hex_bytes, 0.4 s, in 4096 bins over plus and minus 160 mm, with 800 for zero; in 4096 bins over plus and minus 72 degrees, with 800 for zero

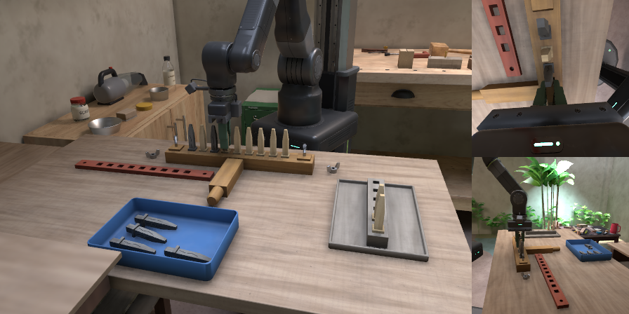R -45 407 988, 0 100 0, 27 0 96, 13. Base. Camera 469, -2 41 91, 100 4 0

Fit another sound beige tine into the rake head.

8017FF804800800800B0C800800800
